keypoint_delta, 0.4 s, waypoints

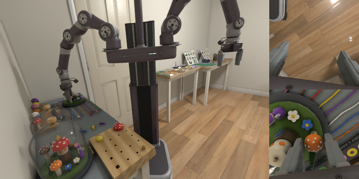R -568 338 928, 0 100 0, 15 0 -99, 40. L 581 141 771, 0 100 0, 100 0 -8, 94. Base. Camera 1199, -3 32 95, 100 8 0

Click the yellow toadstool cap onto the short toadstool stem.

R502445497500500500500500500 L500500500 B500500500
